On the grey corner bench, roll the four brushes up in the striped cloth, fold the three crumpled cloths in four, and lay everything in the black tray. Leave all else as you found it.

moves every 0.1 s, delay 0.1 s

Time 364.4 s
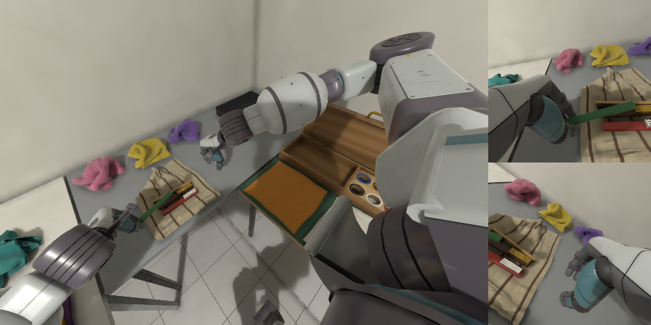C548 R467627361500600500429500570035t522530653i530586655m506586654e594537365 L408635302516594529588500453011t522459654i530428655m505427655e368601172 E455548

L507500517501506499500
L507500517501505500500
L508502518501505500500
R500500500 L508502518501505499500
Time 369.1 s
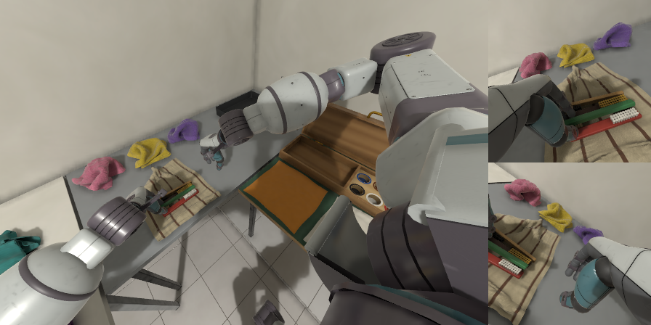C548 R467627361500600500429500570035t522530653i530586655m506586654e595537365 L418645321518596520574500433024t521465654i530422655m505420655e370604192 E455548

Lt500499500i500499500m501500500
Lt500498500
Lm500501500
hold
hold
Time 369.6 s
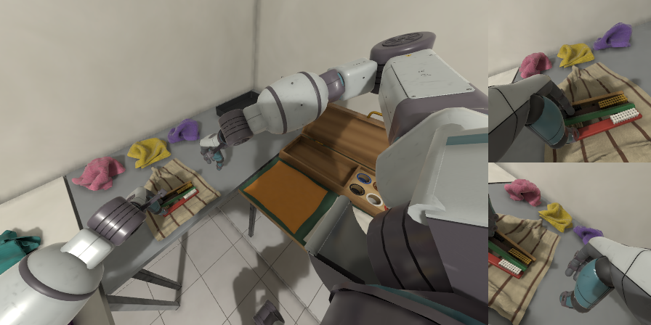C548 R467627361500600500429500570035t522530653i530586655m506586654e595537365 L418645321518596520574500433029t521467653i530417655m506417654e370604192 E455548

R500500498500497500500t500497500i500503500m500502500 L500493499500501501500t500503500i500497500m500497500
R500500496500494500500 L499486498499502501500t500506500i500494500m500494500
R500500494500491500500i500502500m500502500 L498478497498503502500i500495500m500495500
R500500492500488500500 L497474495497504502500
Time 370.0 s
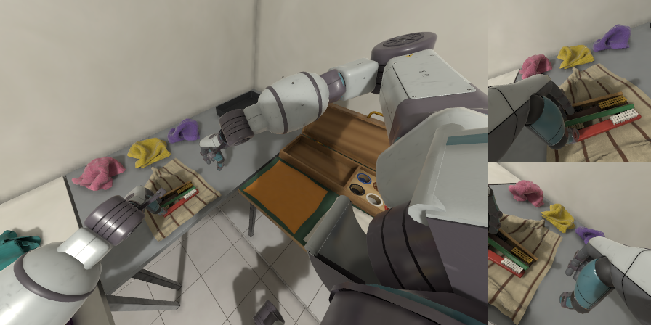C548 R467627360500600500426500567039t521528653i530588655m506587654e595537365 L418642320517597519573500432035t521469653i530414655m506414654e369603192 E455548

R499500491500487500500 L497478495497505503500
R499500491500487500500 L497486495498508503500e490483498
R499501492500487500500 L498493494498512502500
R499501492500486500500 L498494493499515502500
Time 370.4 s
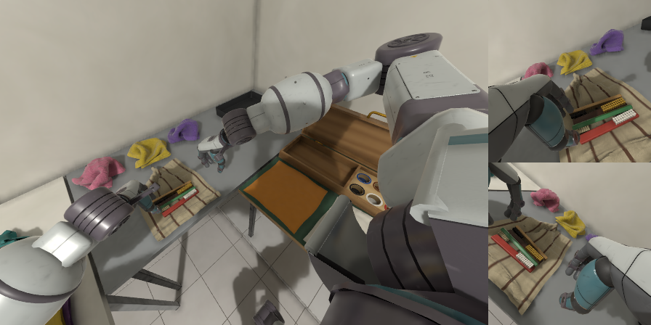C548 R467627356500600500415500553040t521528653i530588655m506588654e598537363 L417633318515598514568501426040t521472653i530412655m506412654e366597192 E455548

R499501492500486500500 L499495492499516502500
R500501492499487500500e501495499 L499496491499516502500
R500501492499487500500 L500497491499515502500
R498501493500487500500 L500497491499515502500
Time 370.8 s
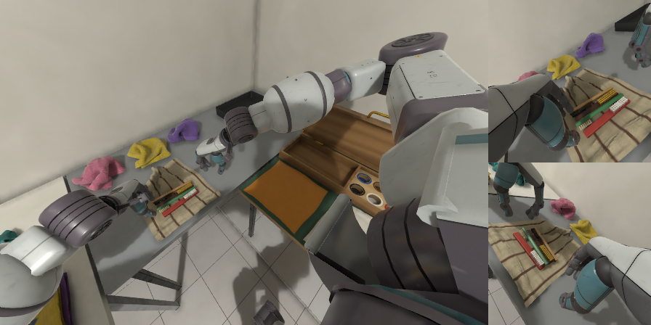C548 R467627353500600500406500535040t521528653i530588655m506588654e599536363 L416631314514599509549501413040t521472653i530412655m506412654e362590187 E455548

R498502493500487500500 L500497491499516502500e494484487
R499502492499486500500e501505499 L500498491499516502500e494483488
R499502492499486500500 L501498491499516502500
R500503492499487500500 L502499491499516502500
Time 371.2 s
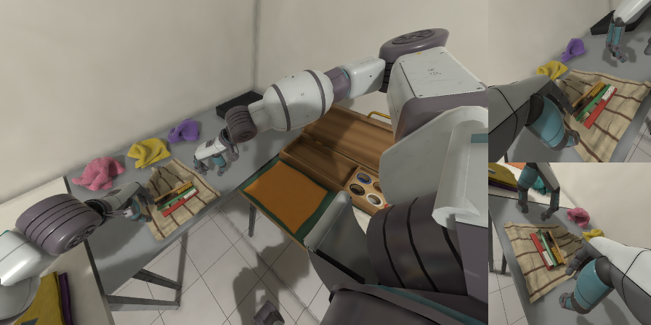C548 R466628350500600500401500515040t521528653i530588655m506588654e599536363 L416630310512599505528502404040t521472653i530412655m506412654e359585182 E455548

R498501493500487500500 L503499492499515502500
R498502492500486500500 L503499492499515502500
R498502492500486500500 L504499494499516502500
R499503493500487500500 L504500495499516502500
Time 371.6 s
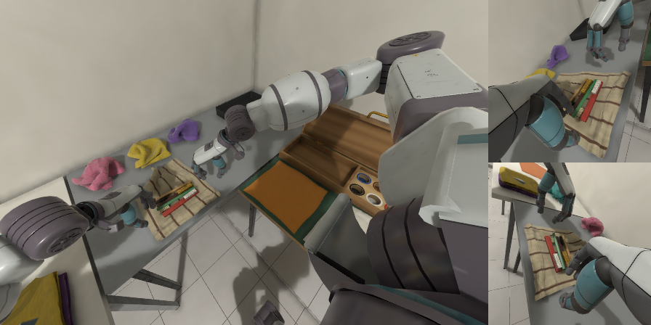C548 R465629346500600500400500495040t521528653i530588655m506588654e598536364 L417630307509600501505501400040t521472653i530412655m506412654e358580178 E455548

R499503493499486500500 L505501495499516502500
R500504493499486500500e493503503 L505501495500516501500
R499504493500486500500e494506503 L505502495500515500500e497491499
R499505493500486500500e492505503 L504503495500515501500e498490500
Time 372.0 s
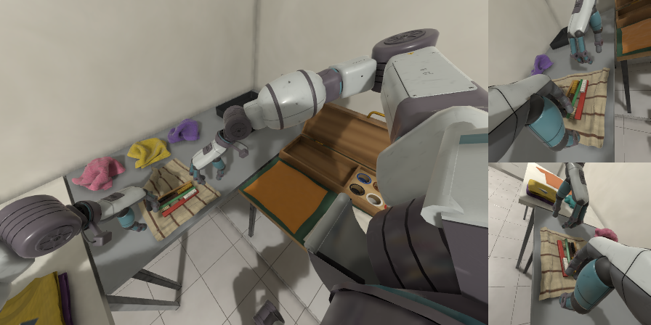C548 R465630343500600500403500475040t521528653i530588655m506588654e595536365 L419629304506600499481500402040t521472653i530412655m506412654e356577178 E455548

R499504493500486500500 L505502497501516501500e498491500
R500507493500485499500 L507508496500516500500
R499506493500485500500 L506507497500516501500
R498506493499486500500 L505506497501516501500
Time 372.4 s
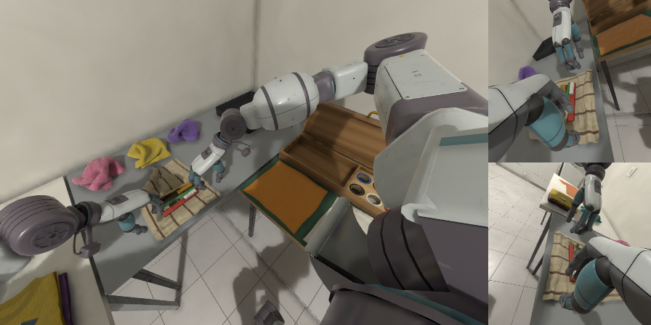C548 R465632340500600500411500455040t521528653i530588655m506588654e591538367 L422632302504600499459501409040t521472653i530412655m506412654e356574178 E455548

R499508493499486500500 L507507496501516501500
R499508493500486500500 L507508496500516501500
R499508493500486500500e486502505 L507509497500516501500
R500509494500486499500e483500506 L508510498500515501500
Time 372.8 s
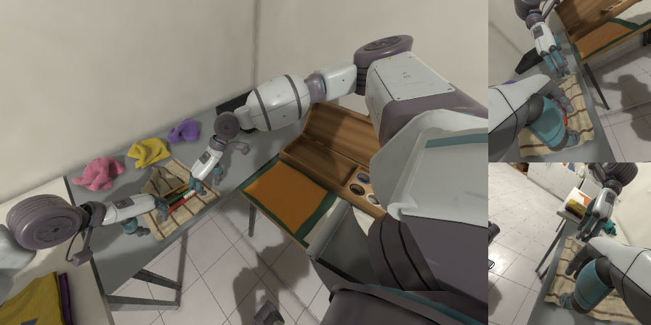C548 R464636337499600500424500435040t521528653i530588655m506588654e585540369 L424635301502600499436501423040t521472653i530412655m506412654e356575181 E455548

R499508495500488499500 L507509499500513501500
R499507495500490500500 L506508499500512501500e501502509
R499503497500492500500 L504504500501509501500e501498507
R500503497500494500500 L504504499500506500500
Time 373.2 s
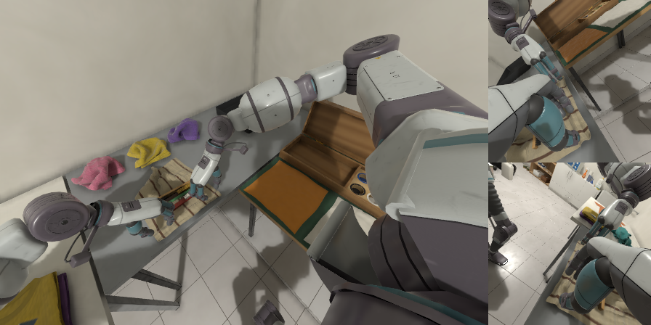C548 R464638334500600500435500424040t521528653i530588655m506588654e580540370 L427638300500600500423500436040t521472653i530412655m506412654e356575184 E455548

L503504499
R500501499500499500500 L501500500500501500500
L500500500
R500500500
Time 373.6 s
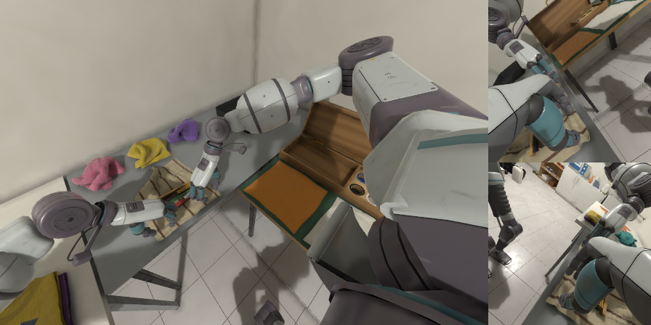C548 R464639334500600500440500420040t521528653i530588655m506588654e578541371 L428639300500600500420500440040t521472653i530412655m506412654e356576186 E455548

hold
R500502500 L500502500
R500505501 L500505500
R500507501 L500507500
R499508501 L500508501
